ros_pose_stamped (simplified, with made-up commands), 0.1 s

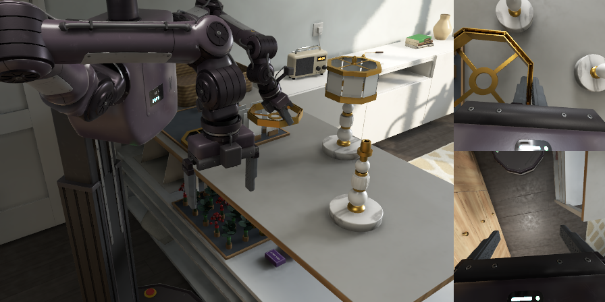R 383 -277 1121, 0 0 -100, 69 72 0, 110. L 379 418 959, 40 33 -86, 68 -73 3, 8. Base. Camera 614 -947 1594, -27 83 -48, 95 31 -1
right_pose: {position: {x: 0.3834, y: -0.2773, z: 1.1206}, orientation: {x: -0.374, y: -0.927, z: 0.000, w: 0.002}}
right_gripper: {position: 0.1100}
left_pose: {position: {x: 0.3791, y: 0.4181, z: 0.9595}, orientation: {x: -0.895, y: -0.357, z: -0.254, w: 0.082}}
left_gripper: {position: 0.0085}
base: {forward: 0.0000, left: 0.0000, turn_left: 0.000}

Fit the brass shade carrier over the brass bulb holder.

right_pose: {position: {x: 0.3832, y: -0.2776, z: 1.1206}, orientation: {x: -0.374, y: -0.927, z: 0.000, w: 0.002}}
left_pose: {position: {x: 0.4327, y: 0.3840, z: 0.9814}, orientation: {x: -0.922, y: -0.281, z: -0.259, w: 0.066}}
left_gripper: {position: 0.0005}
base: {forward: -0.0002, left: 0.0001, turn_left: 0.000}
